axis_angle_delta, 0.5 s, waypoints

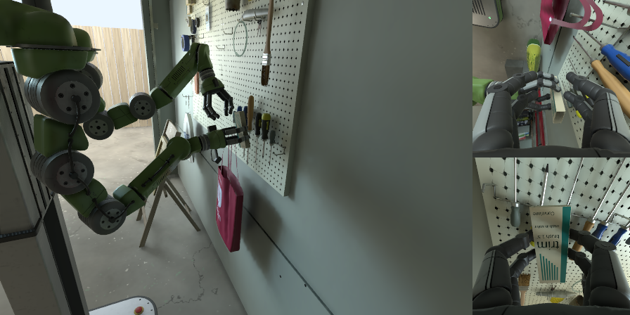R 608 -13 1193, 99 11 12, -8 96 -25, 44, tips 18 -30 146, 18 31 146, -18 31 146, -18 -30 146. L 563 92 1246, 25 -37 -89, 96 22 18, 45, tips 18 31 147, 18 -30 147, -18 -30 147, -18 30 147. Camera 203 -857 1468, 39 84 -38, 91 -40 4

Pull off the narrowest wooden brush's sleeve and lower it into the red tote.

right position: -1.6 3.0 -4.7; rotation: -0.81 -0.43 0.40 11.6; gripper: 3.0; thumb: 0.0 2.4 -0.9; index: 0.0 -3.6 -1.4; middle: 0.0 -3.5 -1.4; ring: 0.0 3.5 -1.4
left position: 0.5 -2.9 0.1; rotation: -0.84 0.53 -0.13 0.6; gripper: 4.5; thumb: 0.0 0.0 0.0; index: 0.0 0.0 0.0; middle: 0.0 0.0 0.0; ring: 0.0 0.0 0.0
